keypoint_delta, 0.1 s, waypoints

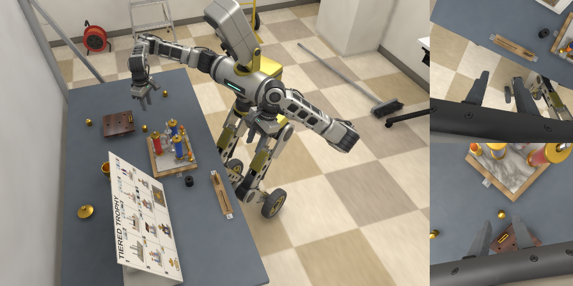R -333 917 1096, 0 100 0, -34 0 -94, 34. L 104 812 748, -26 95 -14, -48 0 88, 42. Base. Camera 1106, -3 73 68, 100 4 0

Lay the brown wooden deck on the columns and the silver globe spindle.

R461523523514500491485500507 L499500500500500500501500501 B500500500
